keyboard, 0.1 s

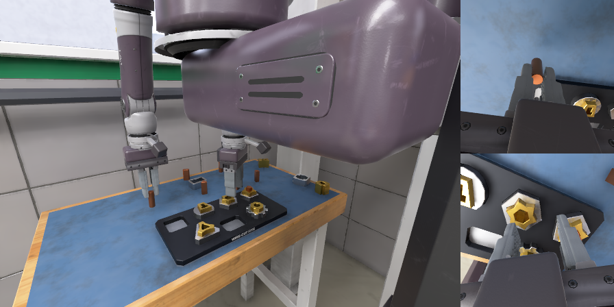R 9 271 548, 0 100 0, 36 0 93, 49. L -214 254 500, 0 100 0, 85 0 53, 15. Base. Camera 1134, 0 29 96, 100 1 0

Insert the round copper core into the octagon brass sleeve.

R> d19 w12 q2 z17 L> d24 r3 q1 x15
